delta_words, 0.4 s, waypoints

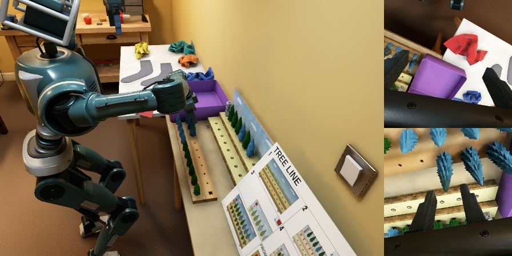R 26 653 931, 33 94 9, -25 0 97, 35. L -292 312 1053, 0 100 0, -43 0 90, 110. Base. Camera 758, 2 61 80, 100 -3 0

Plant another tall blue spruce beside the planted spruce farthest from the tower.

R left 1 down 50 near 1 ccw 1 close 3 L right 0 B500500500
